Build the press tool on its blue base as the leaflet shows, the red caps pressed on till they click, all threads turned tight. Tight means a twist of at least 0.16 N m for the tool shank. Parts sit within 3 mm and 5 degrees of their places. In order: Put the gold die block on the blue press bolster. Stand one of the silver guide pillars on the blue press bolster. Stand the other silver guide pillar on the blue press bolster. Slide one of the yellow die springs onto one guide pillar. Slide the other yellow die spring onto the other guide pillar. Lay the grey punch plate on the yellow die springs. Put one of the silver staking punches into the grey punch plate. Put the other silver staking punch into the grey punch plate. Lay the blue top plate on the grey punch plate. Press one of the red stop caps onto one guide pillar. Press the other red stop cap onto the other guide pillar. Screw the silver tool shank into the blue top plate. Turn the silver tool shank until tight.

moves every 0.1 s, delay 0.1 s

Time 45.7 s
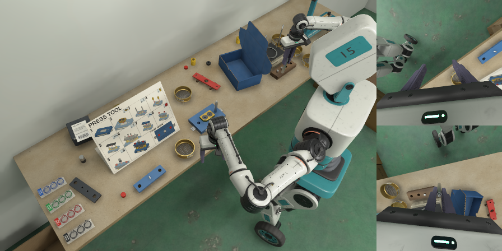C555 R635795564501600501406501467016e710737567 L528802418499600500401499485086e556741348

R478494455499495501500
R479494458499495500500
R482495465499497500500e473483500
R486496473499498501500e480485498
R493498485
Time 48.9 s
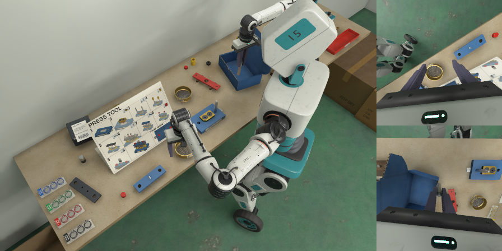C555 R571792558500600500415500447016e635725596 L493802427499600500404499473086e529741361

R470500466500488500500
R469499463500487500500e455486482
R467499462499486501500e456489479
R467499462499486501500e457494477
R467500462500487501500e458496475
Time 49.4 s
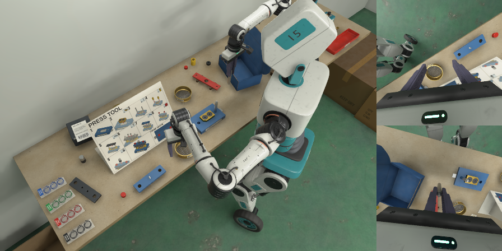C555 R554792539501600500430501429016e611719587 L492802427499600500404499473086e529741361

R467500462500487501500e460498472
R467499462499487501500e462500470
R467499462499487501500e464502468
R467499463500486501500e466504466
R467500463500486501500e468506463
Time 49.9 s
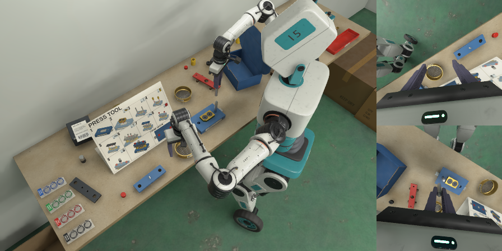C555 R536792518501600500450500413016e588719571 L492802427499600500404499473086e529741361

R467501463500486501500e471507462
R469505465500485501500e474510462
R472511469500485501500e478513465
R479525477500487501500e482518474
R485537485500489501500e487522485
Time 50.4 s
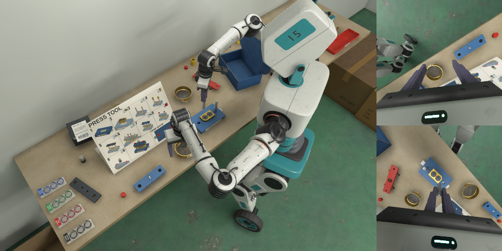C555 R519795498501600500476500403016e572724550 L492802427499600500404499473086e529741361

R492541494499492501500e491521494
R498537500500495501500e495519501
R501527501500497500500e497515502
R500517501500499500500e499508501
R499509501
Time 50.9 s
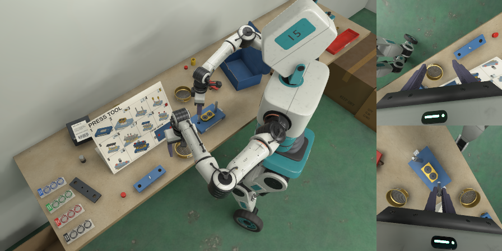C555 R515814494500600500490500400016e567735546 L492802427499600500404499473086e529741361

R500503500
R501501500
hold
hold
hold
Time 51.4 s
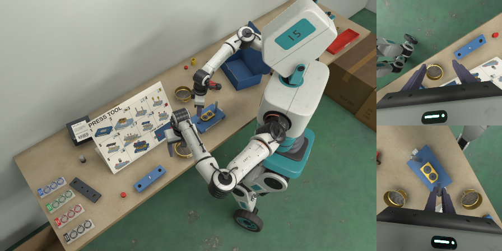C555 R515817494500600500490500400016e567736546 L492802427499600500404499473086e529741361

hold
R500500500
R499503501
R499505501
R500505500
R500504499
R500504500
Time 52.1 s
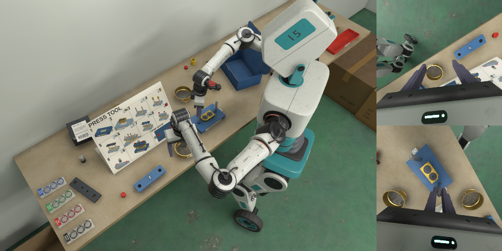C555 R515819494500600500490500401016e567737546 L492802427499600500404499473086e529741361

R500505500
R500505500
R500504500
R500504500
R500505500
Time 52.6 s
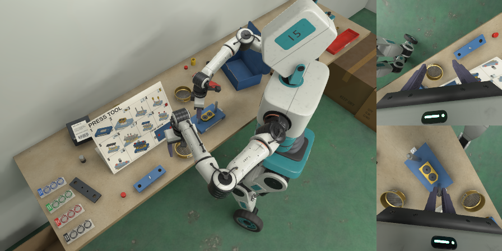C555 R515822494500600500490500400016e567739546 L492802427499600500404499473086e529741361

R500505500
R500504500
R500504500
R500503500
hold
